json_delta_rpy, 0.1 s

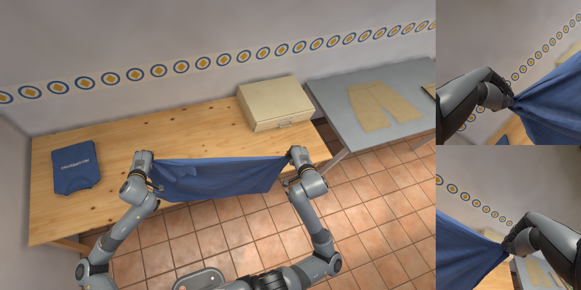R 488 -481 1498, 41 -12 -90, 86 -26 43, 0, tips 14 43 123, 23 45 123, 6 53 124, -13 47 121. L 645 72 1459, 42 -12 -90, -87 25 -43, 0, tips 17 -43 124, 24 -58 123, 6 -52 126, -13 -49 120. Base. Camera 167 10 2379, 45 -22 -87, -31 -95 8

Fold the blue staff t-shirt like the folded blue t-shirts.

{}
